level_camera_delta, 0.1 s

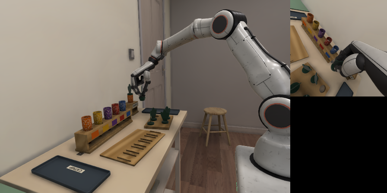R -29 172 983, 1 100 -1, -100 1 -4, 0, tips 21 56 176, 33 75 177, 9 75 177, -14 58 82, -30 58 74. Base. Camera 1103, -1 19 98, 100 4 0

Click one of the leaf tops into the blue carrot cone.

R454485484502519501500t503523491i497489495m499490495r499501499l500500499
